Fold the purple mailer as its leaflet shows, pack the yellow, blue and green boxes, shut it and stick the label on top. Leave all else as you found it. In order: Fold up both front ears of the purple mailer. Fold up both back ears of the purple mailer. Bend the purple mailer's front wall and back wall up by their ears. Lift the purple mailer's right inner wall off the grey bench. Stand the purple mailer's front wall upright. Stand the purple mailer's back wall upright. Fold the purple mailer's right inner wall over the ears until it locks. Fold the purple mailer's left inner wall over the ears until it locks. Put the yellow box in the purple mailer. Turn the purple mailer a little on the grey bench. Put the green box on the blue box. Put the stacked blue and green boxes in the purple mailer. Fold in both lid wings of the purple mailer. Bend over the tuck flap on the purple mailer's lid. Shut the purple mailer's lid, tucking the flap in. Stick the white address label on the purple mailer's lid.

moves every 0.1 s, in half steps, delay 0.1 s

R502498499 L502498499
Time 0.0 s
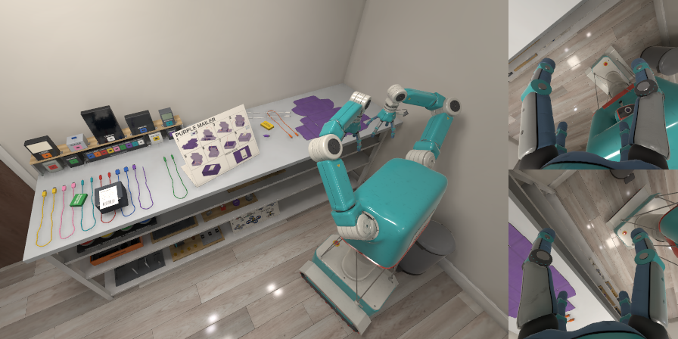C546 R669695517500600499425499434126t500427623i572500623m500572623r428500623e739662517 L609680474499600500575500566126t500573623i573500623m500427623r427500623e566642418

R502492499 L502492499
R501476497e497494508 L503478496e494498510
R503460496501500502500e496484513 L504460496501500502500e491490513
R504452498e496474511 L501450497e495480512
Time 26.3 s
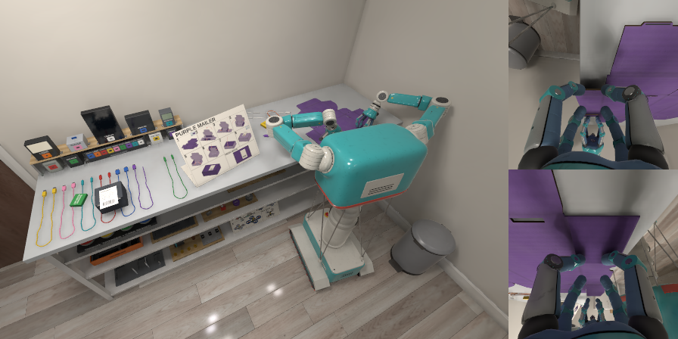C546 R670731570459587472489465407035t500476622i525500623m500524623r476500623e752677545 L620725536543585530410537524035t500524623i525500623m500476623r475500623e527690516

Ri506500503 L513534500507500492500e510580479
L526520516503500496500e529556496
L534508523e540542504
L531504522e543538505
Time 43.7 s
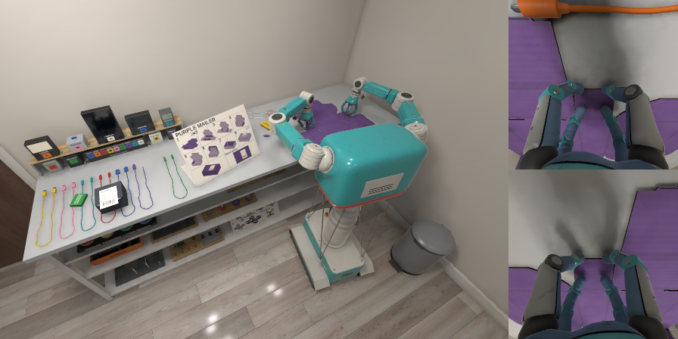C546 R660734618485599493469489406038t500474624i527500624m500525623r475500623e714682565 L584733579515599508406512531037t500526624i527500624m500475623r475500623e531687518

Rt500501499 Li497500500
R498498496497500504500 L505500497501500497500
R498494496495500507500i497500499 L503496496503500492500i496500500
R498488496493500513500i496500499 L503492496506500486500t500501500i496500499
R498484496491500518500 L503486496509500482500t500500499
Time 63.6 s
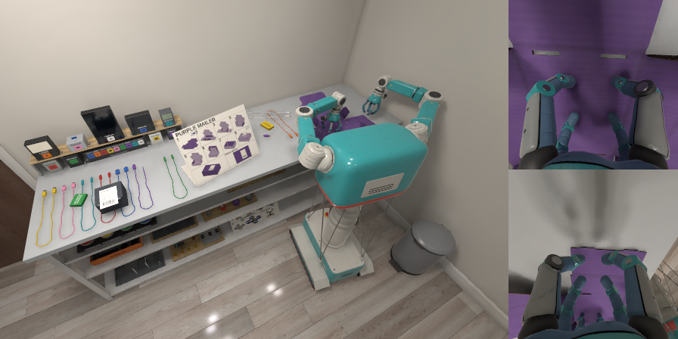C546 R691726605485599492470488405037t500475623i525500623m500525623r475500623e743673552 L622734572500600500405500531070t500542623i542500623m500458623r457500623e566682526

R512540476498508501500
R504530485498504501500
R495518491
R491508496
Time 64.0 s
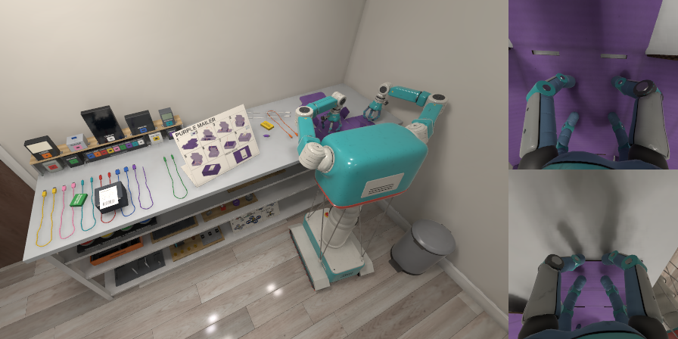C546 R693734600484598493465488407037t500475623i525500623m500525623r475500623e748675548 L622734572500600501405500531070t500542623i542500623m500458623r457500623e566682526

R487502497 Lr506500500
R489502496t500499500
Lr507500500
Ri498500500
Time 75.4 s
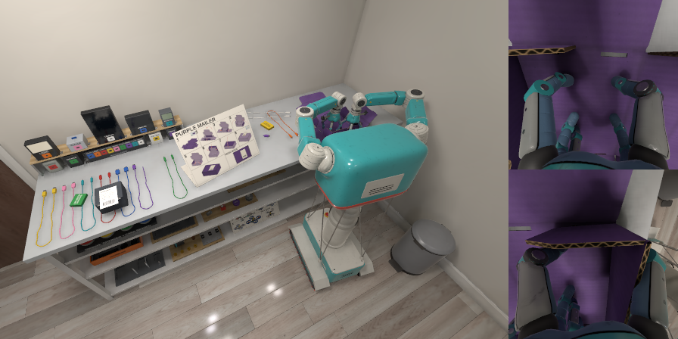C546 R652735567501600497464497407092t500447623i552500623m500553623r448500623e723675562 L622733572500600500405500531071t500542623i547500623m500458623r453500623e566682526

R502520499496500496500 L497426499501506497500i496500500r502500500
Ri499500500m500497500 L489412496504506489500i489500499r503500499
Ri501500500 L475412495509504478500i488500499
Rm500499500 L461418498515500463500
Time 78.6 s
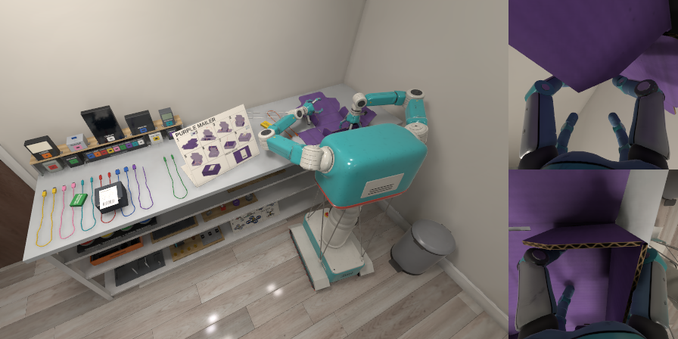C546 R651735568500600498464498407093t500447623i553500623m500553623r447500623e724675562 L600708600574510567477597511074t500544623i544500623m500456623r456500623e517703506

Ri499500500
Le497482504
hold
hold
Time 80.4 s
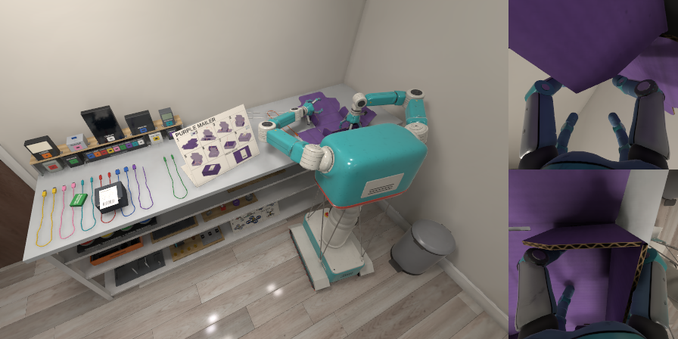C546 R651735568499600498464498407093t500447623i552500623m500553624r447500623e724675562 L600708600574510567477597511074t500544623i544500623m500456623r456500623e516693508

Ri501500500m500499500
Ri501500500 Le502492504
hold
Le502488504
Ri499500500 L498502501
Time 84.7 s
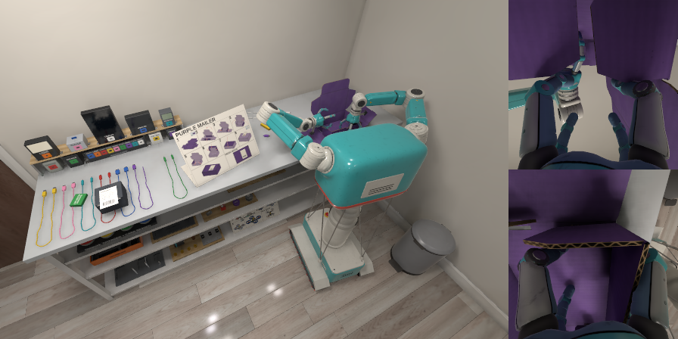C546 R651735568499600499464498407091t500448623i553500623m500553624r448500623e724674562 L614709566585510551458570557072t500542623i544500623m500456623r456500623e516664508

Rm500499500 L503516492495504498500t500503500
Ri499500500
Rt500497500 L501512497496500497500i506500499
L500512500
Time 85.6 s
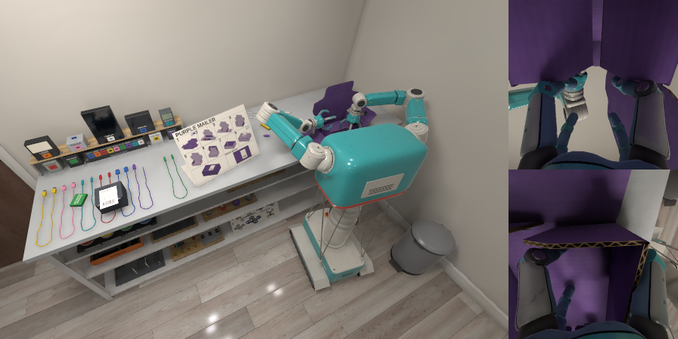C546 R651735568499600499464498407091t500448623i553500624m500553623r448500623e723674562 L614710564587510548460571558073t500543623i539500623m500456623r456500623e516665508

R501490502i503500499m500503499r491500500 L500516500i513500499
R499468503t500499500m500502500 L499518498i514500499
R499446503t500502500r499500499 L499520498
R500438500t500503500r503500500 Li514500499
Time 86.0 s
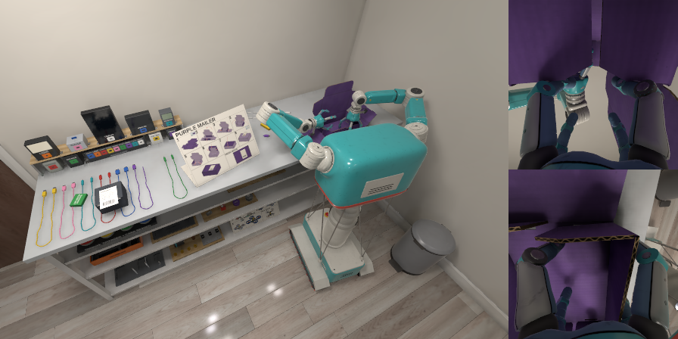C546 R651730568501600496464497407100t500442623i555500623m500556623r440500623e723673562 L614710565587510548460571558073t500543623i541500623m500456623r456500623e516665508

R500440500499498498500m500499500r505500500 Lt500505500i514500499
R499442503m500499500 Li515500498
R501448502
R501462502 Li515500498
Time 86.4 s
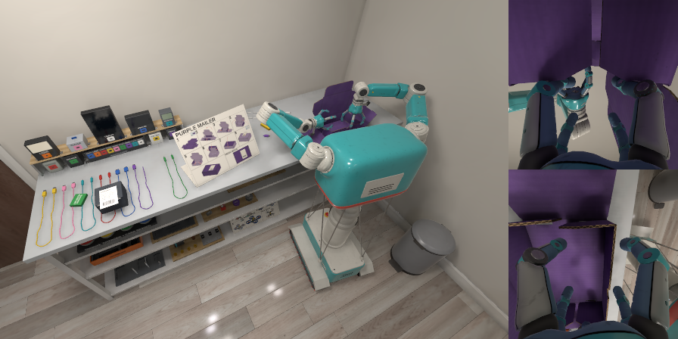C546 R651717568502600496464497407098t500444623i556500623m500555623r444500623e722667561 L615710565587510548460571558073t500543623i542500623m500456623r456500623e516665508

R500478500
R500490500 Lt500506500i515500498
hold
Li516500498
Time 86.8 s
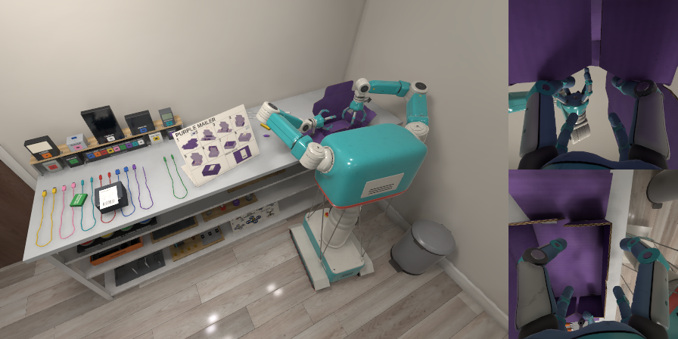C546 R651713568502600495464497407098t500444623i556500623m500555623r445500623e722664561 L615710565587510548460571558073t500543623i542500623m500456623r456500623e516665508

hold
R502496504t500504500i494500500m500494500r505500500
R514482515499500507500t500511500i487500500m500487500r512500500 Lt500506500
R528464528498500514500i487500500r512500500 Li516500498
R543448545497500520500t500508500i487500500m500488500r512500500
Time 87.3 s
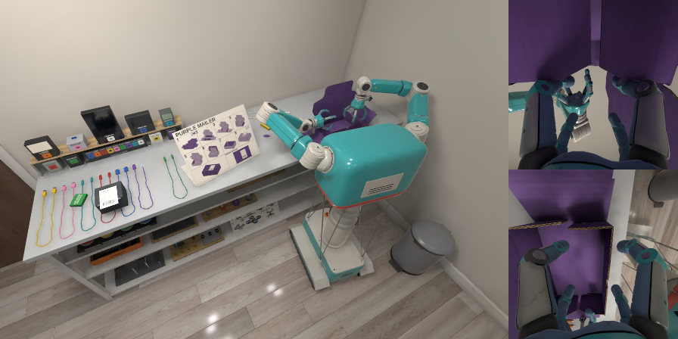C546 R653710571498600495465495407084t500451623i549500623m500548623r451500623e724664560 L614710565587510548460571558074t500543623i543500623m500456623r456500623e516665508

R556444557494500523500t500505500i488500500m500488500r512500500
R573464564491502527500t500504500i488500500m500488500r512500500
R584488565490500530500t500506500i495500500m500495500r505500500
R593508565489500528500t500511500i496500500m500495500r505500500
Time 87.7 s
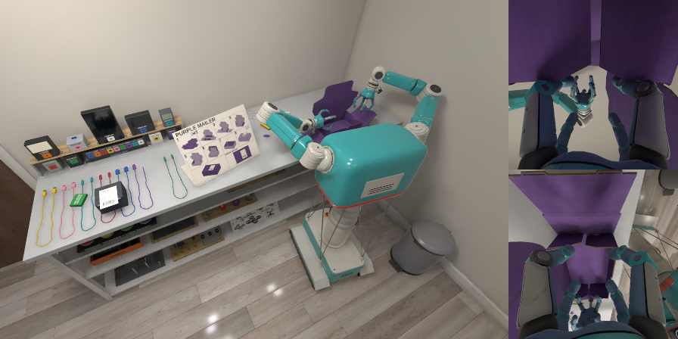C546 R667702583479597490466483407064t500458623i535500623m500535623r464500623e737663554 L614710565587510548460571558074t500544623i543500623m500456623r456500623e516665508

R595518564487500527500t500505499i493500498m500493498r508500498
R595524564488500529500t500517495i474500491m500474490r527500490
R590532558488500529500t500502500i499500500m500498500r502500500
R571548543488500529500t500514496i485500495m500485495r515500495 Li516500498
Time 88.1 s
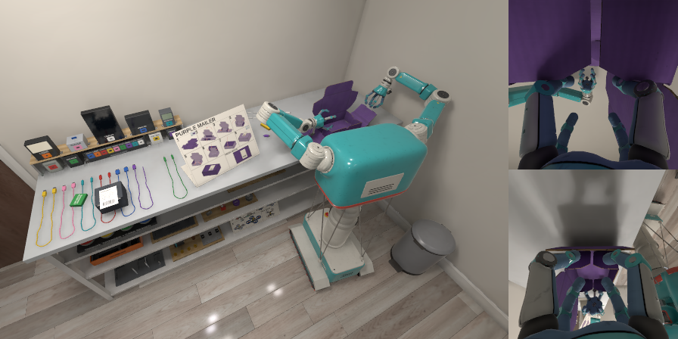C546 R687706597458589481471467410038t500470621i522500619m500522619r478500620e747669547 L614710565587510548460571558074t500544623i543500623m500456623r456500623e516665508

R545562527489498526500t500496502i512500504m500512504r488500504
R519566511492498520500i509500503m500510503
R500558500495500512500m500512504
R494536496496500506500
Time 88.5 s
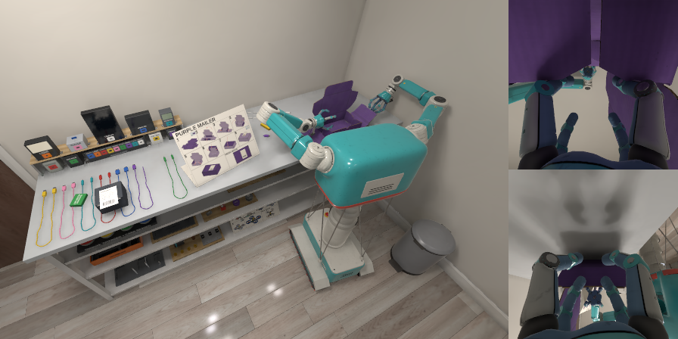C546 R695719602443578475479456413044t500470622i528500622m500528622r473500622e749677547 L615710565587510548460571558074t500544623i544500623m500456623r456500623e516665508

R496514497r497500501 Li515500498
hold
R500500500
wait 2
R480504492e500496500
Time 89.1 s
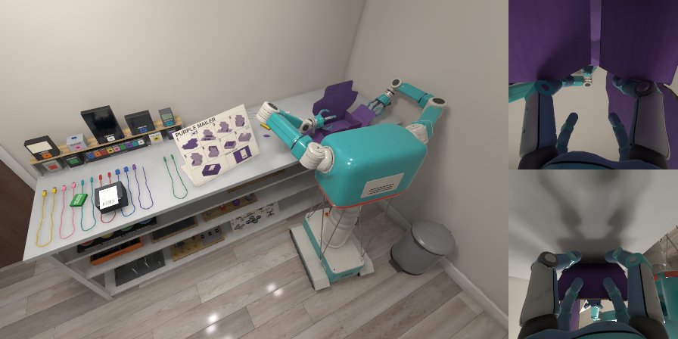C546 R694722602442577474479455413050t500468623i531500623m500531623r468500623e749680547 L614710565587510548460571558074t500544623i544500624m500456623r456500623e516665508

R460510482e500496500
R449508479499500503500
R445502476
R448488477501500497500 Lt500505499i514500497
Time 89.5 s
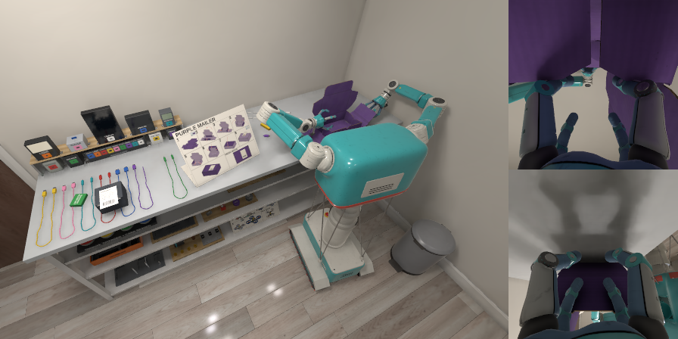C546 R687724599441577474480455413050t500468623i531500623m500531623r468500623e749680547 L614710565587510548460571558074t500544623i544500624m500456623r456500623e516664508

R453474479502500495500
R459472481502500495500
R460474482504500496500
R462480483504500496500m500501500 Lt500506500i515500498
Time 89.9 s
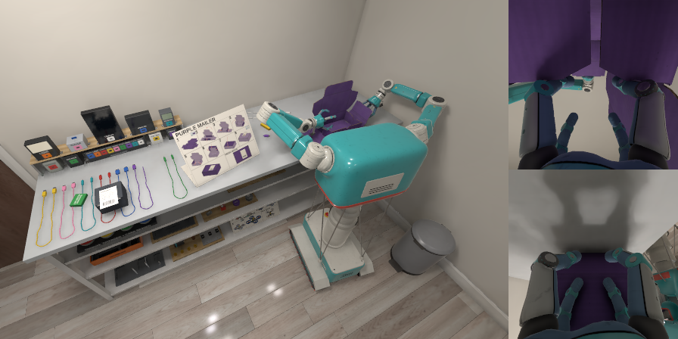C546 R676720594444579474478456413049t500468623i531500623m500531623r468500623e748678548 L615710565587510548460571558074t500543623i543500623m500456623r456500623e516664508

R463484485502500495500
R465492484502500495500 Li515500499
R468496485502500495500
R471500488502500495500
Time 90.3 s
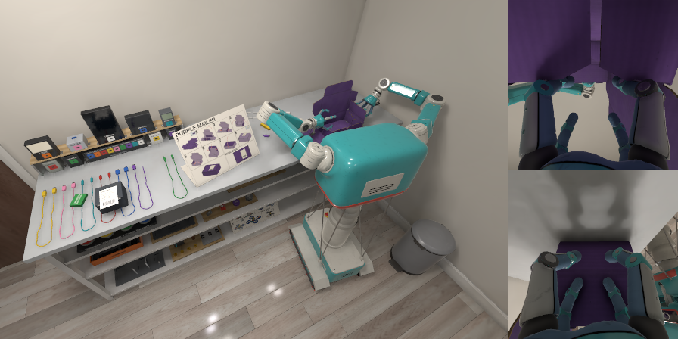C546 R668717590447581476477459412049t500468623i531500623m500531623r468500623e746676550 L615710565587510548460571558074t500544623i543500623m500456623r456500623e516664508

R474504489504500494500m500502500
R473508487504500491500
R473512487504500491500m500504501
R476516488504498494500m500506502r496500501 Li513500498
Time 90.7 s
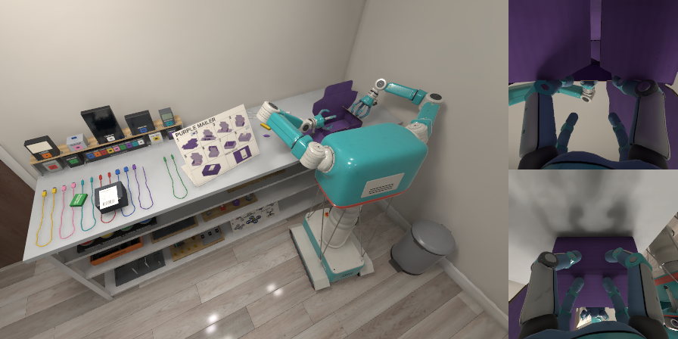C546 R664718588451585479474463411047t500468623i531500623m500529622r471500622e744675551 L615710565587510548460571558074t500544623i545500623m500456623r456500623e516664508

R479522490500498496500 Lt500506500
R483522493502500490500m500507503r496500501
R486520494506500486500m500506503
R491512496506500486500
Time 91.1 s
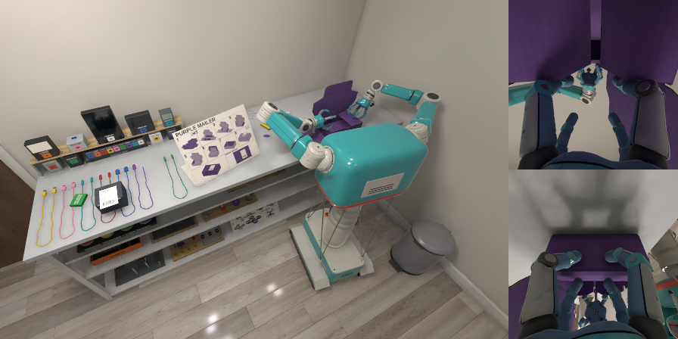C546 R659720586456587480473466410051t500468623i531500623m500533623r467500623e741675553 L615710565587510548460571558074t500544623i544500623m500456623r456500623e516664508

R496508497505500488500m500501501 Lt500505500i513500498
Rm500498500
Rt500502500i495500499m500493498r504500499
Rt500506499i490500498m500487497r510500498
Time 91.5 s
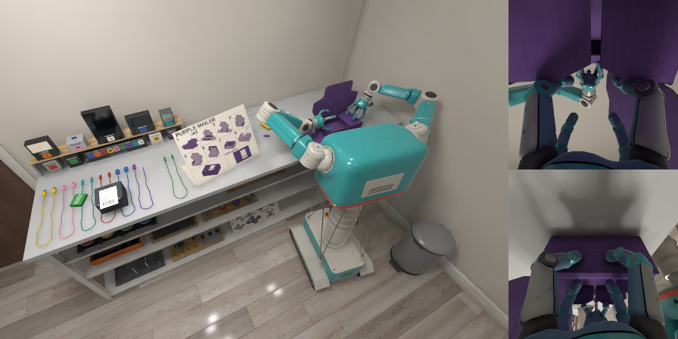C546 R658722586462591484471472409055t500468623i532500623m500536625r466500623e739674554 L615710565587510548460571558075t500544623i544500623m500456623r456500623e516664508

Lt500504500
R500504500m500489497 Lt500504501i513500499
hold
Rt500503499
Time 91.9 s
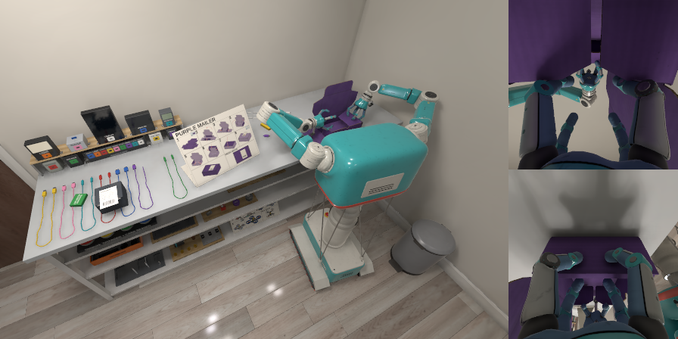C546 R658722586463591484471472409046t500471623i531500623m500530623r471500622e739674554 L615710565587510548460571558075t500544623i544500623m500456623r456500623e516664508

Rt500502499i493500498m500496499r503500499
R498506501501500497500t500500499i496500499m500499500r500500499 Li512500498
R498514501505500488500t500499500i497500499m500501500r499500500 Lt500503499
R496522502509500478500r498500500
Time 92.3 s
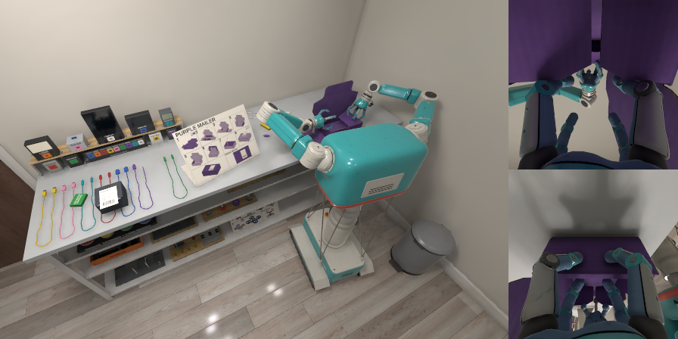C546 R658722586463592484470472409045t500471622i531500623m500529622r471500622e738674555 L615710565587510548460571557075t500545624i544500624m500456623r456500623e516665508

R496532502512500471500t500498501i499500500m500501500
R500534500513500469500m500501500r498500500 Lt500503499
R503530501514500466500
R504524504513500469500i502500501m500501501r499500501e463488516
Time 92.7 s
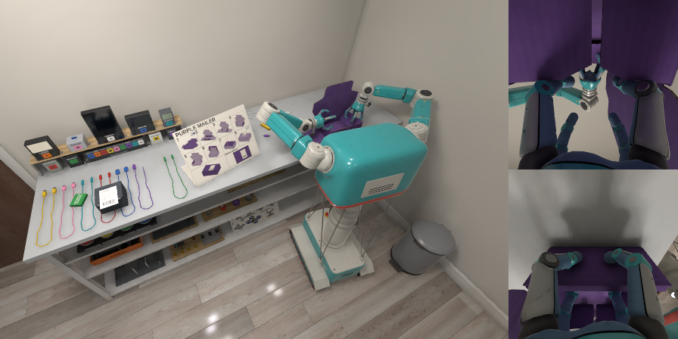C546 R658727586482598492467486407048t500469623i530500622m500531623r469500622e733673558 L615710565587510548460572557074t500544623i543500623m500456623r456500623e516665508

R504516503512500478500t500499500 Lt500504500
R505508502507500487500
Rr501500501 Li514500498
Rm500499500
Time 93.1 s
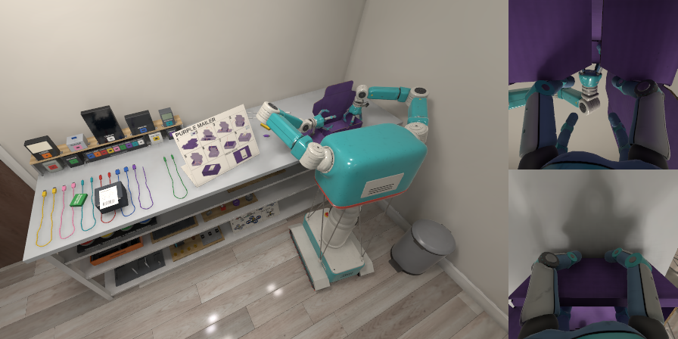C546 R659731586499600500465500406051t500468623i531500623m500533623r467500623e727672560 L615710565587510548460572557073t500543623i543500623m500456623r456500623e516665508

R500500500
Rr502500500
Rt500505500i494500500r501500500
Rt500511501i488500500
Rt500511501i488500500 Lt500505501i515500499
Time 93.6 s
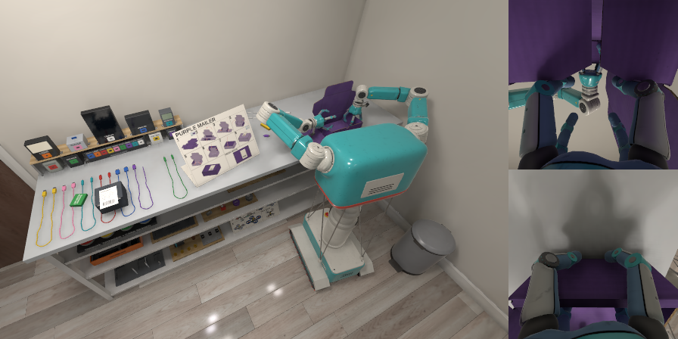C546 R659731586500600500465500406049t500470623i529500623m500532623r468500624e727672560 L615710565587510548460572557073t500543623i543500623m500456623r456500623e516665508

Rt500512500i487500500
Rt500503499i497500499m500495499r505500499
Rt500509494i485500491m500480493r520500493 Li514500498
Rt500517488i473500481m500466484r534500483
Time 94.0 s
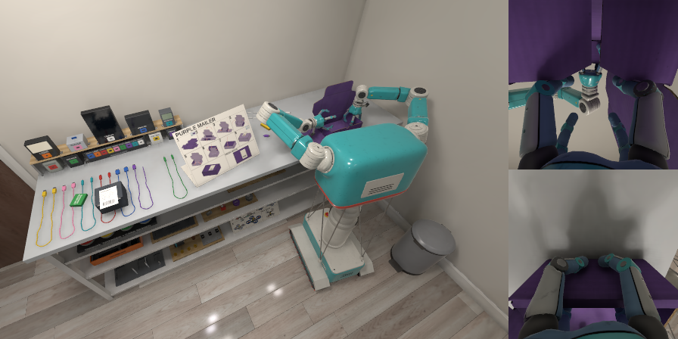C546 R659732586500600500465500406037t500481623i519500624m500531623r468500623e727672560 L615710565587510548460572557074t500544624i544500624m500456623r456500623e516665508

Rt500521485i469500476m500465480r536500479
Rt500519487i471500477m500475485r526500484
R497496499t500517488i471500475m500475482r526500482
Rt500519485i468500470m500472477r529500477 Lt500504499
Ri467500470
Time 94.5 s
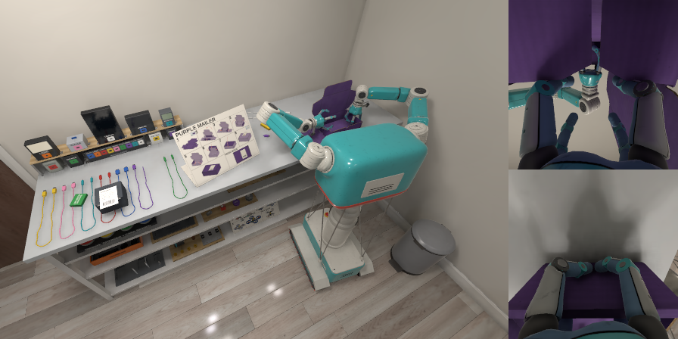C546 R660732586500600500465500406011t500490617i512500619m500514617r486500617e727672560 L615710565587510548460572557074t500544624i544500624m500456623r456500623e516665508

hold
R498496501r529500476
R500496500 Lt500504500
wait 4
Li513500497
hold
Lt500505500
hold
hold
Rt500500498i484500487m500490492r511500491 Li515500499
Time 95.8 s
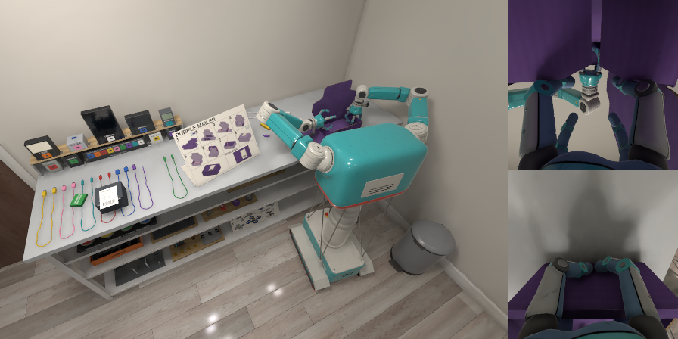C546 R660732586500600500466499406011t500490617i512500619m500514617r486500617e727672560 L615710565587510548460572557074t500544623i542500622m500456623r456500623e516665508

Rt500489500i509500499m500509498r491500498 Li516500499
Rt500485499i515500503
Rt500482502i520500507m500509498r489500500
Rt500495503i520500506m500511500r484500504
Rt500504503i521500504m500514502r481500505
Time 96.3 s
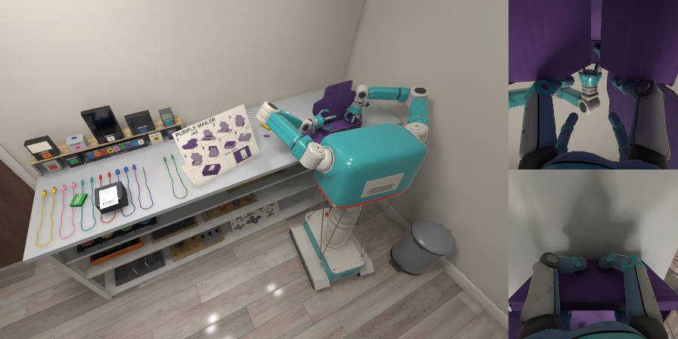C546 R659731586500600500466500406032t500476617i523500621m500521615r478500616e727671560 L614710565587510548460572557074t500544623i544500623m500456623r456500623e516665508

Rt500509501i522500502m500516504r480500504
Rt500507500i522500500m500510504r483500501
Rt500504499i522500498m500499504r486500498
Ri522500496m500491503r488500497
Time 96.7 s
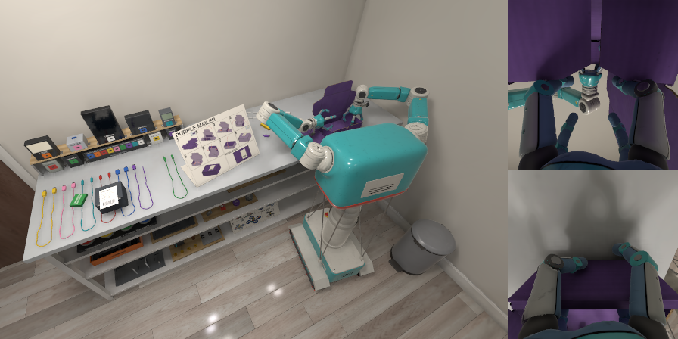C546 R659731586500600500465500406042t500481620i548500625m500537618r458500620e727671560 L615710565587510548460572557074t500544623i544500623m500456623r456500623e516665508

Ri519500496m500490502r492500498
Ri514500497
Rm500494500 Li513500498
R501496502504500500500i503500499
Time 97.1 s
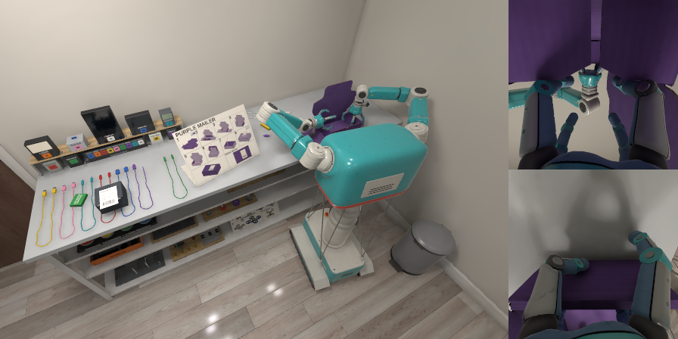C546 R659731586500600500465500406036t500482619i570500622m500532622r447500618e727671560 L615710565587510548460572557074t500544623i544500623m500456623r456500623e516665508

R502488499512500505500
R502480495522498512500 Li513500499
R503474492527498513500
R504472489529504517500
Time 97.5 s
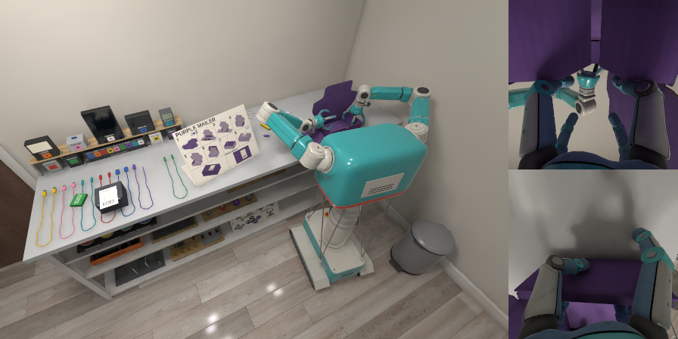C546 R660729586496599509466507406034t500483619i573500621m500530622r447500618e731670558 L615710565587510548460572557074t500544623i544500623m500456623r456500623e516665508

R504474489528514520500
R505480488524524521500t500502500
R505482488523530524500t500503499
R506484486519532524500t500505499
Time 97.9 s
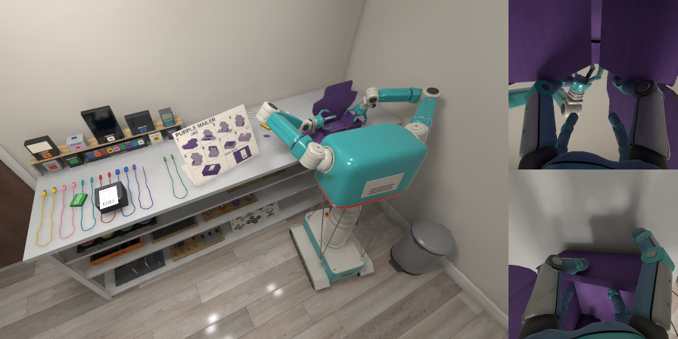C546 R660724584484594531454521414034t500482619i573500621m500529622r446500618e739668553 L615710565587510548460571557074t500544623i544500624m500456623r456500623e516665508

R507490483509534522500t500505498
R508496480500536522500t500505497m500496500 L499518498
R509498482497538524500m500495500 L499514498
R506500486497538524500e511500490 L499510498i512500498
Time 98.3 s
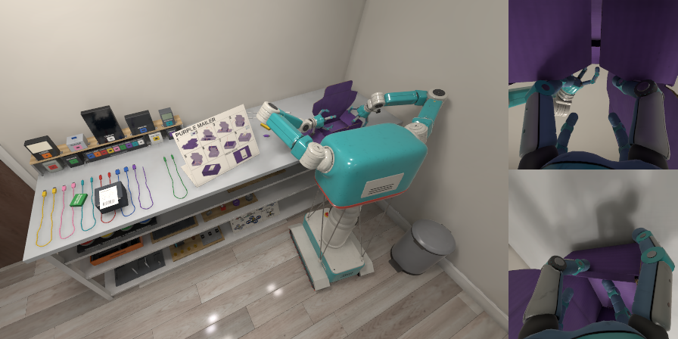C546 R662722581479587544430517431030t500484619i573500621m500528622r446500618e745668549 L615710565587510548460572557074t500544623i544500624m500456623r456500623e516665508

R504502489497538524500 L500506500
R502502495497532521500 L498504501
R502506499499520512500 Li508500498m500501500
R500506500500510504500 Lt500494500i493500500m500508500r508500500
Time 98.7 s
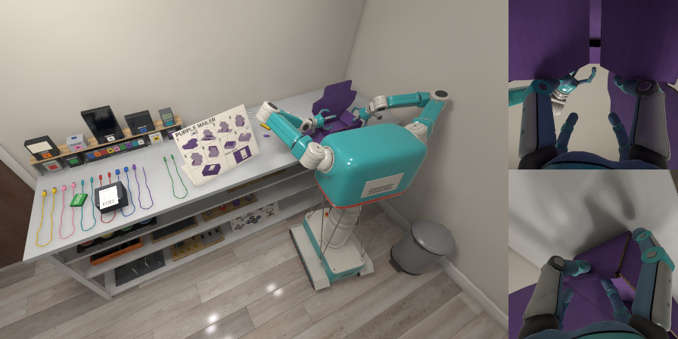C546 R663722579476584548412502453026t500486617i573500621m500525622r446500618e747669547 L615709565587511548460572557076t500546623i548500623m500456623r456500623e516664507

R498504501 Lt500487498i481500498m500517497r517500497
Lt500481496i472500495m500525494r525500494
Lt500488497i480500496m500515496r515500496
R500500500 Lt500499500i495500499m500501500r501500500
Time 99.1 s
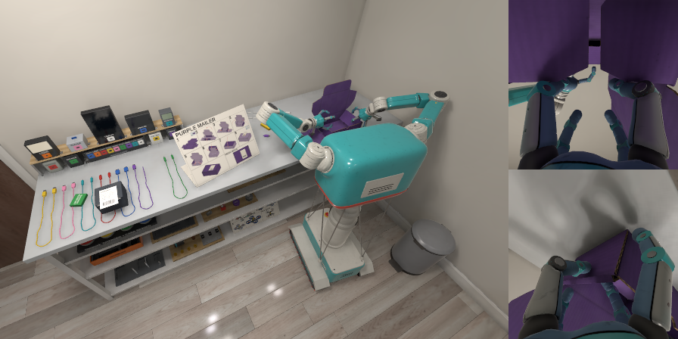C546 R663723579476584549410500457025t500487617i573500621m500525622r446500618e747670548 L614710565587511548460572557051t500535622i534500621m500470621r470500621e516665507

Lt500506502i507500503m500490503r490500503
Lt500508503i512500504m500488504r488500504
Lt500507501m500490502r490500502
R500500500 Lt500506501i509500501
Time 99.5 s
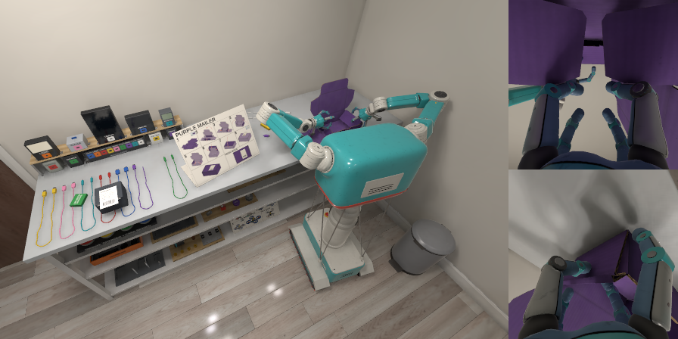C546 R663723580476584549410500457025t500487617i573500621m500525622r446500618e747670548 L614710565587510548460572557051t500533622i528500621m500469622r469500622e516665507

Lt500505501i509500501m500495501r495500501
L501502497t500505501i509500501m500496501r496500501
L501498497t500509501i514500501m500492501r492500501
L501494497t500515501i521500501m500486501r486500501
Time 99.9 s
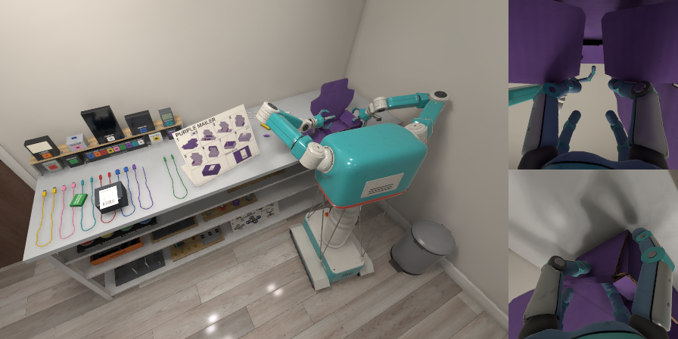C546 R663723580476584549410500457025t500487617i573500621m500525622r446500618e747670548 L614709565587510548460571557061t500537623i532500622m500462623r462500623e516665507

L502490499t500517500i522500500m500484500r484500500
L500488500t500515499i521500499
L500488500t500512499i517500498
L500488500t500509498i512500498
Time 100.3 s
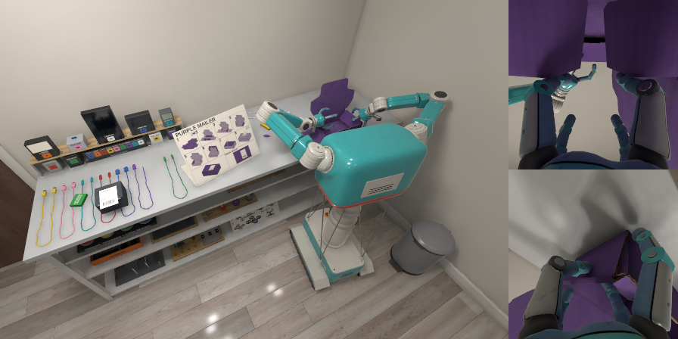C546 R663723580476584549410500457025t500487617i573500621m500525622r446500618e747670548 L615708565587510548460571557090t500552624i550500624m500448624r448500624e516664507

L500490500t500506499i503500500m500498500
L500492500t500499500i498500501r499500500
Lt500496501i495500501
hold
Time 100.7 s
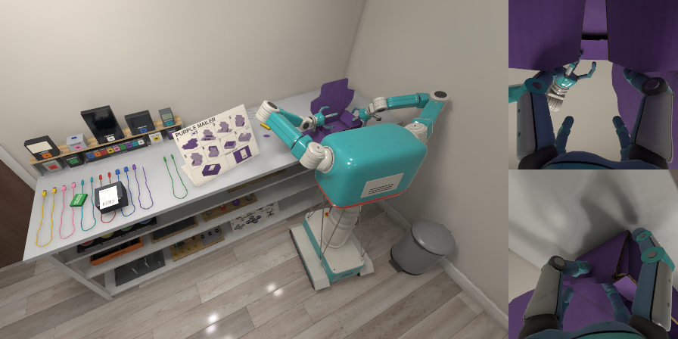C546 R663723580476584549410500457025t500487617i573500621m500525622r446500618e747670548 L615706565587510548460572557102t500560622i560500623m500445623r445500623e516663507

hold
hold
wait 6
L499502498
L499506498
